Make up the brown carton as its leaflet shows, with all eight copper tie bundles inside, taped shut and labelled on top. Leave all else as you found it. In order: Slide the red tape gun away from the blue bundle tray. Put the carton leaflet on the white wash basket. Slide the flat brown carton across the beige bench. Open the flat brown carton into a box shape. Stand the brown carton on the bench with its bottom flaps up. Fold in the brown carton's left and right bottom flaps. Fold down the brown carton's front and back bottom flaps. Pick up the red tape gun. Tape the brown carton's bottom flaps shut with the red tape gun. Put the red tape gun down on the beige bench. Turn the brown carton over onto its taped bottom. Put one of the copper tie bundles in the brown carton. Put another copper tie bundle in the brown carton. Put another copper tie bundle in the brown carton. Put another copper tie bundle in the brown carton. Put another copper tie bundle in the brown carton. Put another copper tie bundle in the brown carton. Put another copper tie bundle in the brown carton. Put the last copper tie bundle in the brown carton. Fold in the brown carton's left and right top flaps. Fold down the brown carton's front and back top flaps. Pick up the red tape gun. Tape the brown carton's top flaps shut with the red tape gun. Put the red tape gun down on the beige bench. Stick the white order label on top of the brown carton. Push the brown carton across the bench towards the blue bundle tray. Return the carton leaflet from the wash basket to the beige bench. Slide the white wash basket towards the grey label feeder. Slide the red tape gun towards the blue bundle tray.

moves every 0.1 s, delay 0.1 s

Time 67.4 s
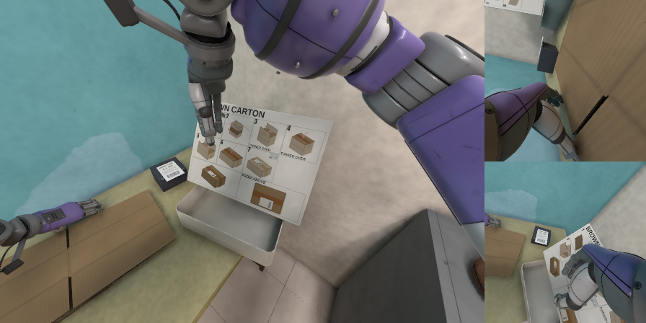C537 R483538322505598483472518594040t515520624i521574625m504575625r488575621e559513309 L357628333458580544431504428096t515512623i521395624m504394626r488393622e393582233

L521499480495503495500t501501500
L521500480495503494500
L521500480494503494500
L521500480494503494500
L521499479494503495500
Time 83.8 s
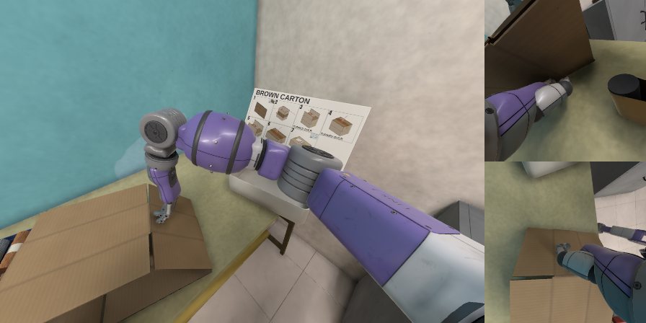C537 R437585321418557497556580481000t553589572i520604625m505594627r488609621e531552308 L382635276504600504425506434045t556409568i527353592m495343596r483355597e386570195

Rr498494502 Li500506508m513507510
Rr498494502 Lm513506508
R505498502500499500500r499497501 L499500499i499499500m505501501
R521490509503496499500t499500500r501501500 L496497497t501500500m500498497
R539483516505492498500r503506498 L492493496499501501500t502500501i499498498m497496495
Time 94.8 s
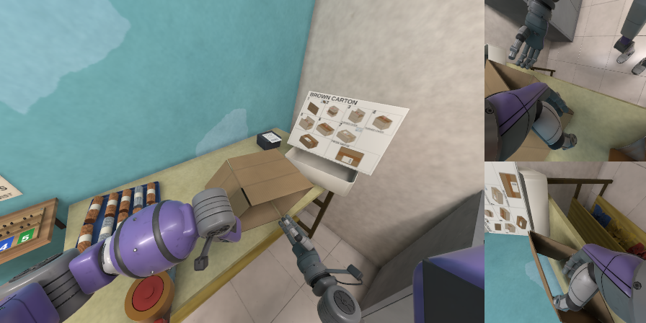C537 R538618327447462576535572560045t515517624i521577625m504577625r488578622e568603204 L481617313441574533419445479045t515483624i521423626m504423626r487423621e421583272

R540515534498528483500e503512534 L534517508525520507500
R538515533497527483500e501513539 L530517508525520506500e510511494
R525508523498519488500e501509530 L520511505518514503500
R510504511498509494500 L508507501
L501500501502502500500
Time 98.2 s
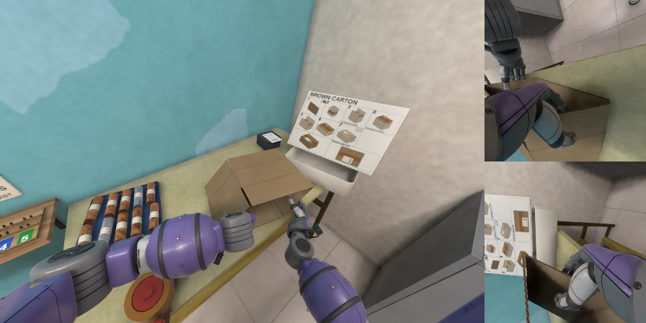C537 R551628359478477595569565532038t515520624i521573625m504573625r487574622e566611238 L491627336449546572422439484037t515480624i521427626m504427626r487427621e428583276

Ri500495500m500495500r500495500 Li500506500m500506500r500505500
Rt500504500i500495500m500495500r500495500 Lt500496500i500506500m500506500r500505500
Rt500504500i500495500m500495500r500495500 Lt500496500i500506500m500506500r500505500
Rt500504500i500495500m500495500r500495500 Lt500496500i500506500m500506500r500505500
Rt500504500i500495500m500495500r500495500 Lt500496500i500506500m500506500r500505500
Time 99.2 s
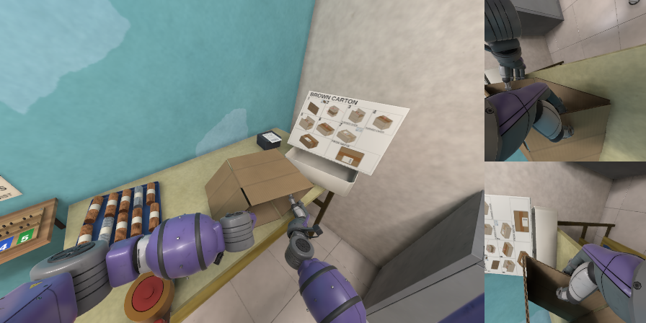C537 R551628359478476595569565532010t516532624i521557626m504557625r487557622e566611237 L491627336449546572422439484005t515467624i521446625m504447625r487443622e429583276

Rt500505500m500495500r500495500 Lt500495500m500502500r500505500
Rt500505500m500495500r500499500 Lt500496499i500502499m500501499r500508500
Rt500505500m500500499 Lt501490496i499506497m500503498
Rt500504499i500496499m500498499r500498499 Lt501484494i499509496m500505497r501503499
Rt501510496i499493497m500496497 Lt502483494r501504498
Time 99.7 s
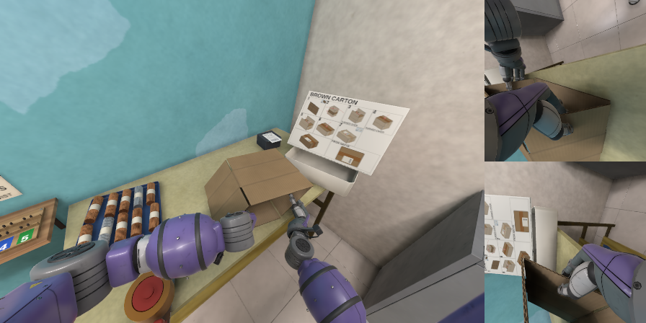C537 R551627359478476595569565532003t515538625i521556626m504554626r487554622e566611238 L491627336449546572422439484000t515465624i521450625m504449625r487450623e428583276

Rt502515494i499490496m500493497r501496498 Lt502483494i499509497
Rt502516494r501496498 Lr501503499
Rt502516494m501493497 Lr501504498
hold
Rm501494497
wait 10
R501491503499498496500 L502490500499498496500
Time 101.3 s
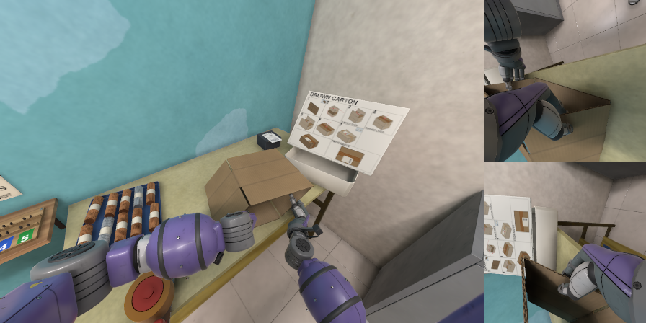C537 R551627359478476595569565532000t515539624i521552624m504553625r487553622e566611238 L491627336449546572422439484000t515464624i521451625m504450625r487450622e429583276

R502474508497494489500 L504473498498494488500
R503459512496491482500e547482520 L506459497497491482500t501483494m501503499
R502455513496489480500e560472529 L507455497496490479500
R502459513496489479500e561464535 L507458498496489479500
R500464513497488480500e555459536 L507463498497488479500
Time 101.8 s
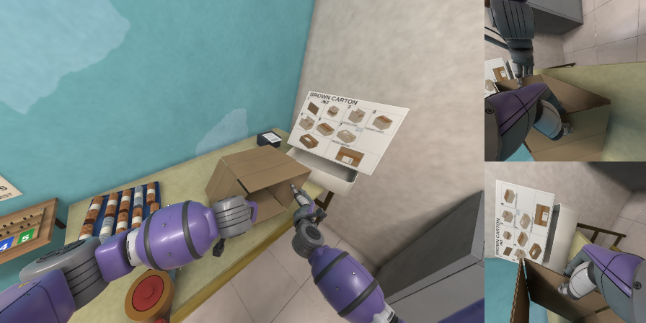C537 R551617362467485593576554536000t515539624i521552624m504553625r487552621e582605245 L493616335452557566414453479000t515464624i521451625m504450625r487450622e427581277

R499468514498488481500i500493498r500498499e547455536 L506468498498488481500
R498469515498487480500e543447539 L506469499499488480500
R498473515498487481500e537441538 L505473500499487481500
R498474515499486481500e530436537 L505475500499486481500i500507497r501506497
R500480511499489485500e520448526 L504481500500489485500
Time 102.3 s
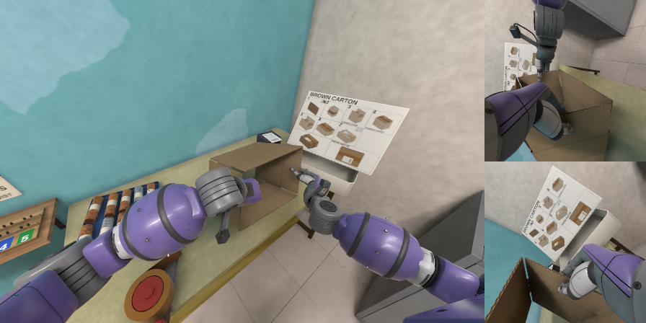C537 R550599369444507583581525553000t515539624i521553625m504552625r487552621e605581264 L497597333465577553409486460000t515464624i521451625m504450625r487449622e427582276

R502491505499494492500e510472512 L502491500
Rt501516494i499493497r501500500
hold
hold
hold
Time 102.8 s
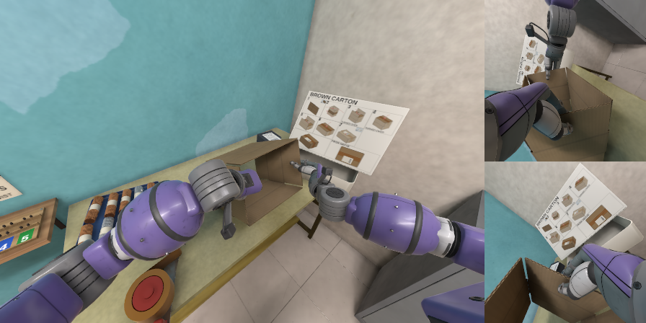C537 R550594372438516577578514560000t515539624i521553625m504552625r488552621e610567270 L498593333471582549413498451000t515464624i522451625m504450625r486449622e428583276

R497493505500495495500e502483510 L501494501501495494500r502507497
R495487510500490489500e505465518 L502488501500490488500
R496482513501488486500e505455520 L502485501500488486500
R497486511500488486500e502458518 L502487501500488486500
R497485511500488487500e500460516 L502486501501488487500
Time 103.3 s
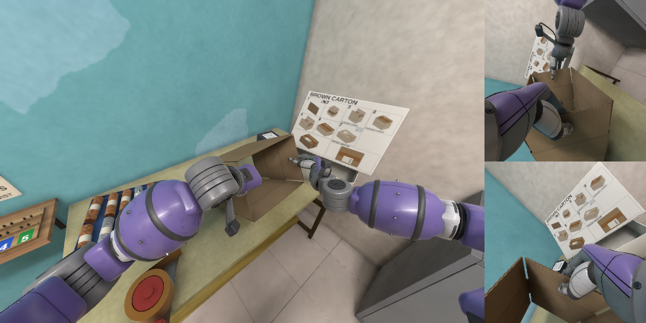C537 R548591375433524570573505569000t515539624i521553625m504552625r488552621e612556276 L499589333476586546419508442000t515464624i522451625m504450625r487450623e429585275

R495486513500487486500e497462516 L502487501501486486500
R493485514501485485500e494463515 L502486502502485485500
R492484515501484484500e492464515 L501486503502483484500m500503499r502508496e509506497
R491484516501483483500e490467514 L501487502502483484500e505500501
R490486515500483483500e489474513 L501488502501483485500e505500503
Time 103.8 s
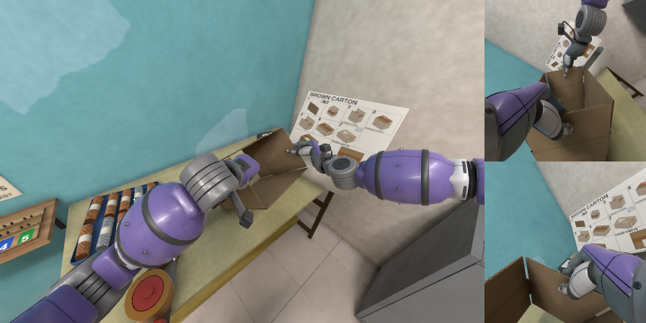C537 R545584381426541553553487584000t515539624i521553625m504552625r488552621e610537284 L500582334488590543440528425000t515464624i522451625m504450625r487449623e434589273

R489485516501482484500e488478513 L501487502501482485500e511503500
R488487515500482485500e486484514 L500489502501481485500
R486488516500482485500e486492514 L500490503501481485500
R484489516499483485500e486501515 L499492503500482486500
R482490516498483485500e483508517 L498492504498483486500
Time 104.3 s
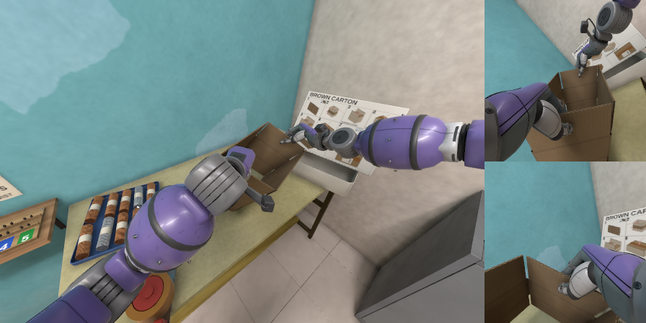C537 R539578389427561530519476595000t515539624i521553625m504552625r488552621e603528291 L501577335500591542476541412000t515464624i522451625m504450626r487449623e440590273

R479491518495485484500e476506522 L497492505496484485500
R473491519493487484500e466501527 L496494505493486484500
R467498518490491483500 L494499505490491483500e506499503
R464498518489496483500 L492499506489496483500e490494505
R464503515489501483500 L491504506490501484500e479495502
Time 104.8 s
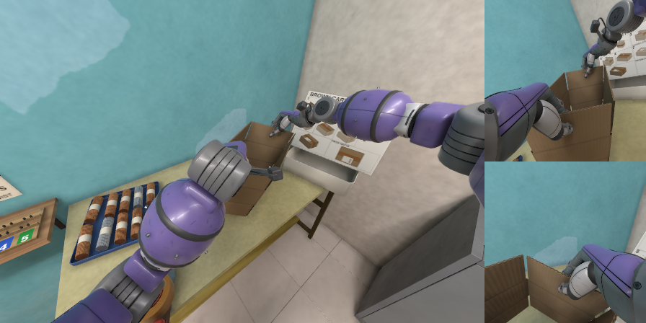C537 R527575396442581506489485598000t515539624i521553625m504552625r488552621e589529303 L500574337516593534509533406000t515464624i522451625m504450626r487450623e448592273

R467506512491505484500 L491508504491504485500e475498498
R472508508493508486500 L493510503493507487500e473500494
R477510505495509488500 L494511502495508489500e472501492
R479509504497509490500 L494511502496508490500e472500490
R479511504497509490500e463504506 L494513501496508490500e477502489
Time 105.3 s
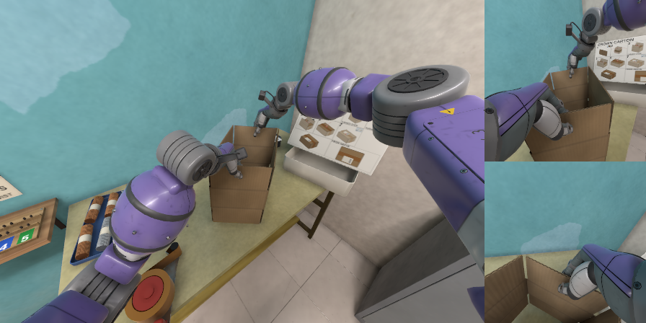C537 R513578402465593495495503600000t515539624i521553625m504553625r488552621e563522312 L497577339540590518507516402000t515464624i522451625m504450626r487450622e436590272

R485506503498506493500t500515494i500492497r500498499 L496508501498506493500
hold
R501500500500501499500
R502500500
L500500500
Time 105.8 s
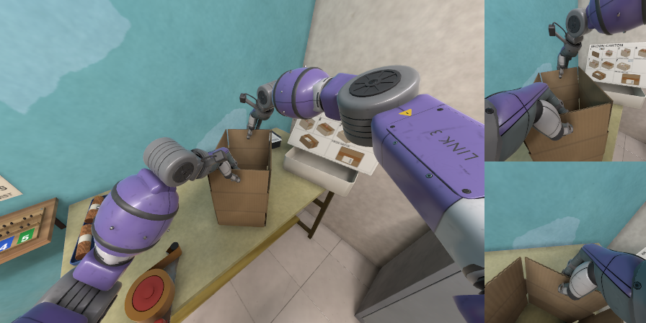C537 R507581403474596495505506600000t515539624i521553625m504553625r488553621e552523314 L496581339550586511500513401000t515464624i522451625m504450626r487451622e430591269

L499500500499500500500
hold
hold
hold
Lt502484494i499506497r501507496
Rt500510497i499496499m500497499 Lt501490497i499504498m500501499r501504498
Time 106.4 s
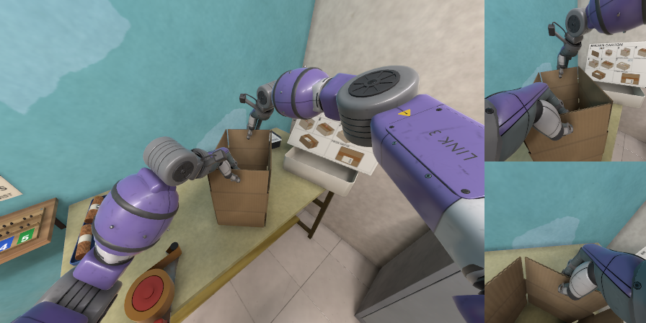C537 R507581403474596495505506600000t515539624i521553625m504553625r488553621e552523314 L496581339550586510500512401000t515464624i522450625m504450625r487451622e430591269

Rt500502500i500499500m500499500r500499500 Lt500498500i500501500m500501500r500501500
Rt500499500i500501500m500501500r500501500 L500500500t500501500i500499500m500499500r500499500
Rt500499500i500502500m500502500r500502500 Lt500501500i500499500m500498500r500499500
Rt500499499i500502499m500502499r500503500 Lt500501500i500498500m500497500r500498499
Rt500498500i500502500m500503500r500503500 Lt500502499i500497500m500497500r500498499
Rt500493500i500508500m500509500r500509500 Lt500506499i500489500m500490500r500489500
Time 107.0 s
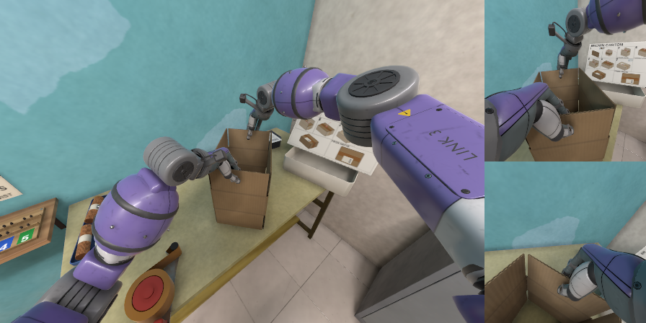C537 R507581403474596495505506600004t515536624i521555625m504555625r488555621e552523314 L496581339550586510500512401005t515468625i522449625m504447626r487447622e430591269

Rt500488500i500513500m500514500r500509500 Lt500513499i500486500m500485500r501483499
Rt500484500i500517500m500517500r500512500 Lt500516500i500481500m500487499r501483499
Rt500483500i500517500m500515500r500514500 Lt500516500i500481500m500483500r501486500
Rt500489500m500511500r500512500 Lt500509500m500487500r500488500
Rr500510500 Lt500503500
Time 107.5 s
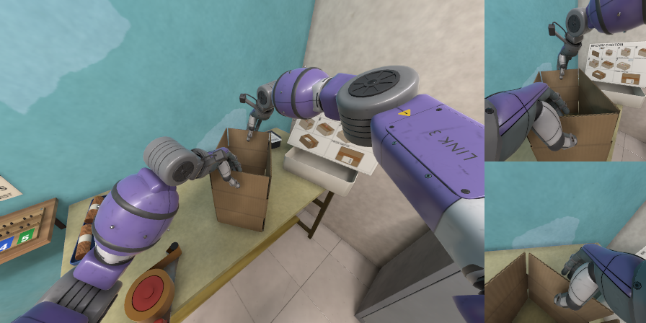C537 R507581403474596495505506600044t515517624i521576625m504576625r488572621e552523314 L496581339550586510500512401045t515486624i522425625m504426625r488426622e430591269

Lt500499500r500496500
hold
hold
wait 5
R500481500500502500500 L500481500500503500500
R500461500500505500500 L500461501500505500500
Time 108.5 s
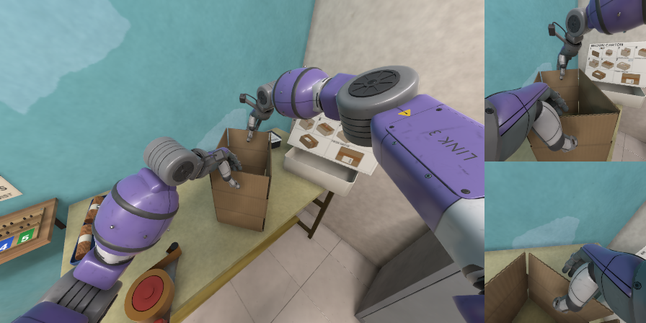C537 R507581403474596495505506600051t515514624i521579625m504580625r488579621e552523314 L496581339550586510500512401050t515486624i522421625m504421625r488420622e430591269

R500448500500506500500 L500449501501506500500e492464529
R500456499500506500500 L500455500500506500500e490464525
R499471499 L499472500e494477516
L499488500
L500500500
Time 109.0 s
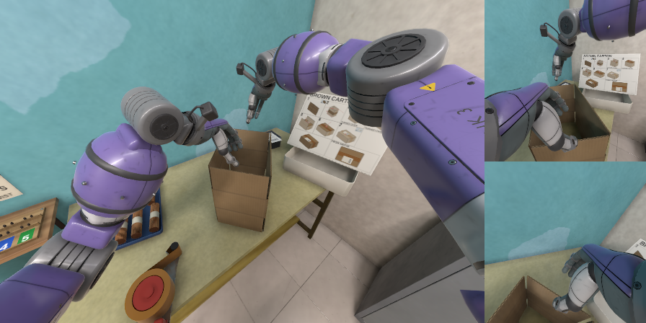C537 R507561403473596498513506599051t515514624i521579625m504580625r488579621e551513312 L496561339551586506492512401050t515486624i522421625m504421625r488420622e428577280

R501499501
hold
hold
Lt508494501i499491500m500507500r500491500
Lt516484501i499494501m499507502r500484500
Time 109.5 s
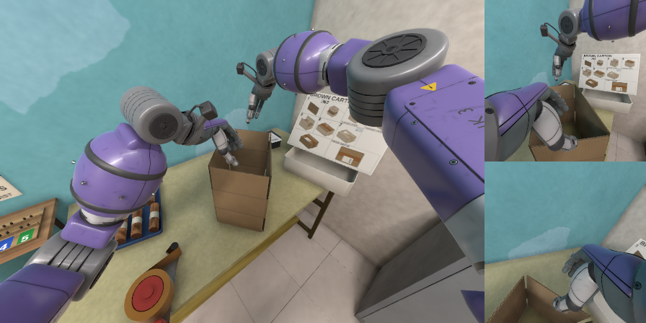C537 R507561403473596498513506599051t515514624i521579625m504580625r488579621e551513312 L496561339551586506492512401050t515486624i522421625m504421625r488420622e428577280

Lt515475497i500484499m500515496r500484499
Lt512466488i502484498m501515495r499484498
Lt508465483i502484497m501514494r498484497
Lt505469479i502485496m501513493r498485496
Lt501474477i502485495m500513493r498485495
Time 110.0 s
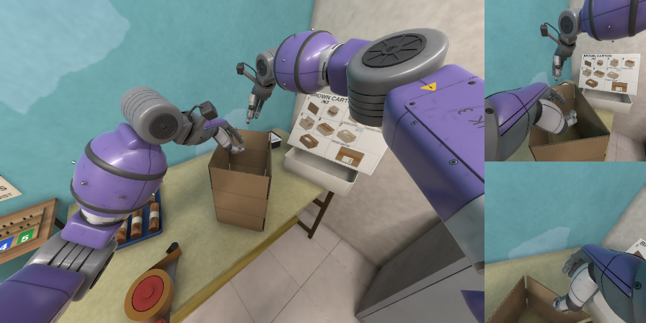C537 R507561403473596498513506599051t515514624i521579625m504580625r488579621e551513312 L496561339551586506492512401008t536443612i523397623m505442620r486392620e428577280

Lt499479479i502485494m500512492r498485493
Lt499486486i501485493m500511491r498485492
Lt501494492i501486492m501511490r499486491
Lt509497493i501489492m500510490r499488492
Lt511498493i501492493m500509489r499491494
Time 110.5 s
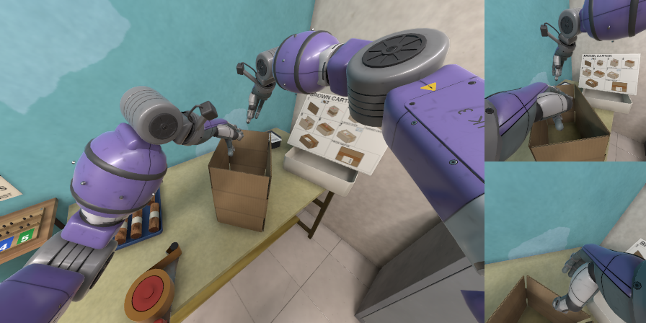C537 R507561403473596498513506599051t515514624i521579625m504580625r488579621e551513312 L496561339551586506492512401000t538417587i525373613m505462606r484369608e428577280

Rt508507500i500509500m500493500r500508500 Lt510497492i501491492m500506491r499494495
Rt516516501i499506501m499493502r500516500 Lt507497492i501490490m500503493r499495496
Rt515527496i500516499m500485496r500516500 Li501490490m500501495r500496496
Rt512535487i501516498m501485495r499516498 Lt502499496m500500495r500497498
Rt508535482i502516497m501486494r498516497 Lt501499498m500499496r500497498
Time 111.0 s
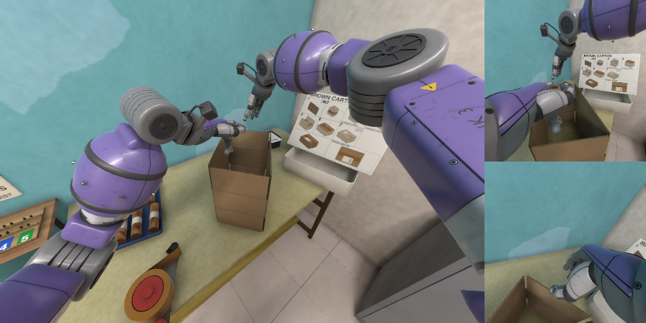C537 R507561403473596498513506599030t530535623i521592625m504567624r488596622e551513312 L496561339551586506492512401000t551413575i527358599m505469593r483359600e428577280

Rt504531478i502515496m501487493r498515496 Lt500499498m500499496r500498498
Rt501526477i502515495m500487492r498515495 Lt501499497m501499495r500498498
Rt499520480i502515494m500488492r498515494 Lt501499496m501499495
Rt499512487i502515493m500489491r498515493 Lt501499496m500499496
Rt502505493i501514492m501490491r499514492 Lt500499497m500499497
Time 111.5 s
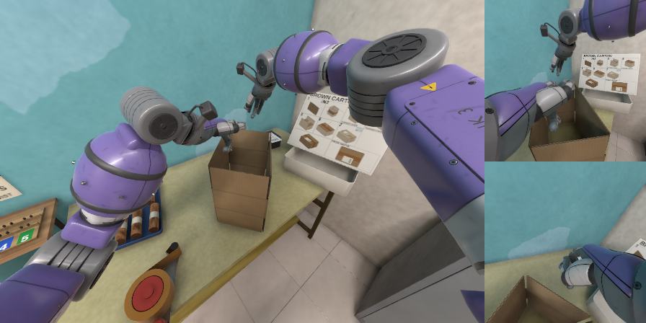C537 R507561403473596498513506599000t537581590i524618618m504546612r484621614e551513312 L496561339551586506492512401000t553411570i527357597m506467585r482355597e428577280

Rt509503493i501511492m501490490r499513491 Lt500499498
Rt511502493i501509493m500491489r499510492 Lt502498499
Rt510503492i501509492m500493490r499507495
Rt507503492i501509491m500497492r500505497
Ri501508492m500499494r500504498 B501498503
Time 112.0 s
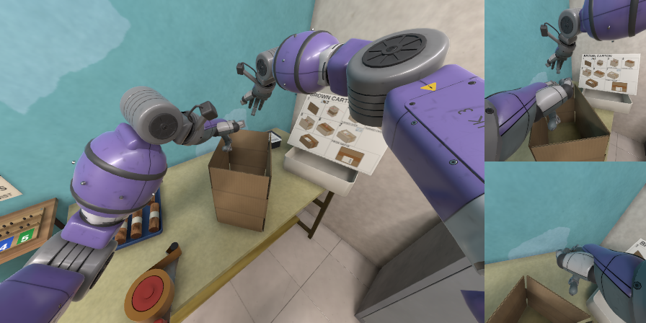C537 R507561403473596498513506599000t549586579i526636605m505532596r483639602e551513312 L496561339551586506492512401000t555409568i527357597m506467583r482355597e428577280

Rt502501496i501506493m500500495r500504496 B502494508
Rt501501498m500500495r500504496 B503489515
Rt500501498i500502498m500501495 B504484521
Rt500501497m500501495 B505479527
Rt500501496m500501496 B506475533
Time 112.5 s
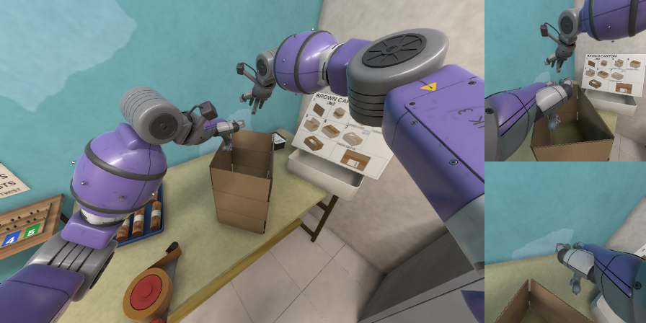C537 R507561403473596498513506599000t552588573i527643597m505532587r483645598e551513312 L496561339551586506492512401000t555409568i527357597m506467583r482355597e428577280

Rt501501496m500501497 B507472538
Rt501501497 B508469542
Rt503502499 B510466545
Rt502502499 B510464548
L501500501 B511463550
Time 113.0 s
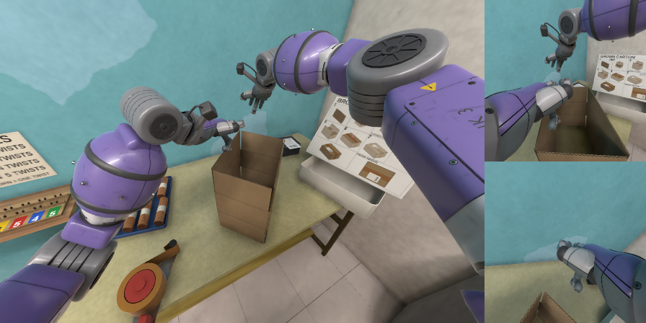C537 R507561403473596498513506599000t554590568i527644597m505533583r483645597e550513311 L496561339551586506492512401000t555409568i527357597m506467583r482355597e427577281

B511461554
B512460554
B511460554
B511461552
B511462552
